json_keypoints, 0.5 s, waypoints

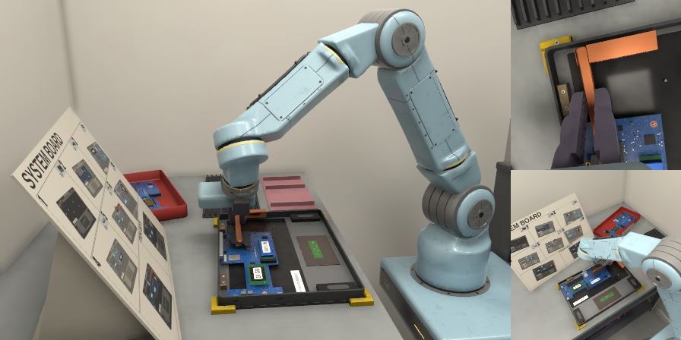R 532 35 897, 0 -49 -87, -100 1 -1, 9. Camera 575 886 1257, -8 -95 -29, -100 9 -2
{"arm": {"points": [532.1, 93.6, 1001.6, 546.8, 34.9, 897.0, 518.0, 35.1, 896.8]}}

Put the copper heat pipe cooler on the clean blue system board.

{"arm": {"points": [531.9, 92.8, 992.0, 542.1, 34.1, 887.4, 522.1, 34.2, 887.3]}}
